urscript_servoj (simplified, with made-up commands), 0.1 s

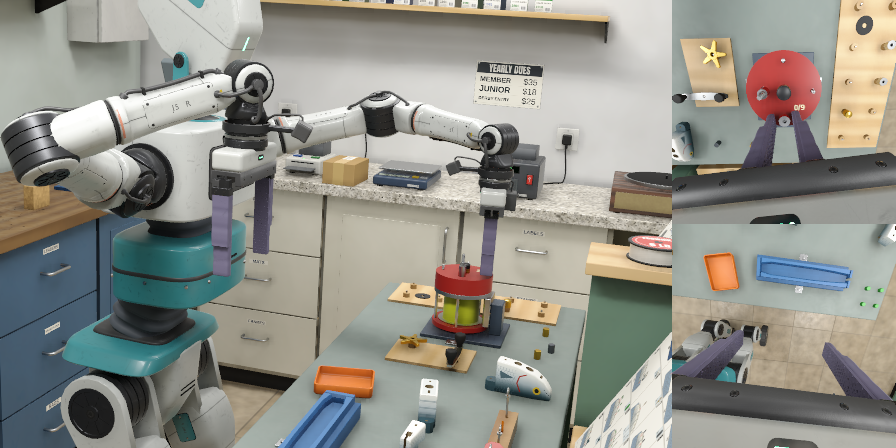R joints -23 109 54 118 120 -106 45, 320 -340 271, 0 0 -100, 0 -100 0, 128. L joints 108 28 -113 60 -69 86 37, 593 248 143, 0 0 -100, -15 99 0, 27. Torso joints 370. Base. Camera 877 -1585 654, -31 92 -23, 94 33 5
right: servoj([-0.4017, 1.9017, 0.9466, 2.0647, 2.1027, -1.8545, 0.7879])
right: rq_move(0)
left: servoj([1.8896, 0.4919, -1.9737, 1.0510, -1.2071, 1.5049, 0.6392])
left: rq_move(202)
set_torso([0.370])
set_base([0.000, 0.000, 0.0000])

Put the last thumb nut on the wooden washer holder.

left: servoj([1.8762, 0.4985, -1.9450, 1.0541, -1.2311, 1.5153, 0.1469])
set_base([0.000, 0.000, 0.0002])
